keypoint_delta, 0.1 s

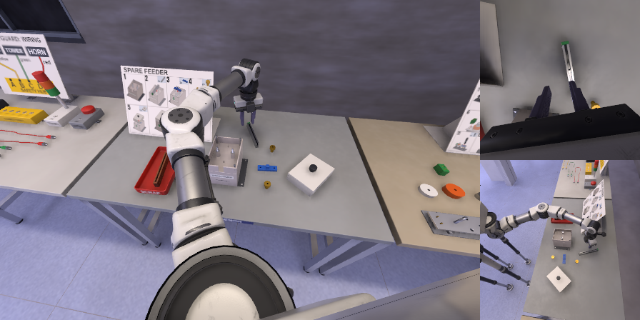R 33 488 655, 1 100 2, 97 -1 25, 36. Base. Camera 582, 0 75 66, 100 0 0

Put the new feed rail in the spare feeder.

R517514514501499497501499497 B500500500
